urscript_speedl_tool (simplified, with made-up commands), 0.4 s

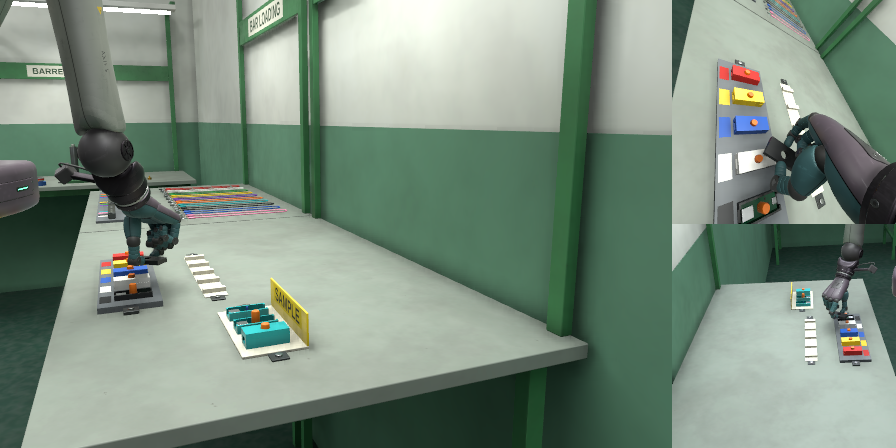R -335 253 957, 0 100 1, 26 0 97, 14, tips 17 26 107, 18 64 108, 6 45 63, -10 43 56, -22 42 51. Base. Camera 302, 0 19 98, 100 1 0

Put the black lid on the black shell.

speedl(in_tool([-0.011, -0.113, 0.007, 0.01, 0.01, -1.14]), a=5)
rq_move(255)
set_thumb([-0.001, -0.002, 0.001])
set_index([-0.002, 0.004, 0.003])
set_middle([0.000, 0.000, 0.000])
set_ring([0.000, 0.000, 0.000])
set_little([0.000, 0.000, 0.000])
set_base([0.000, 0.000, 0.000])
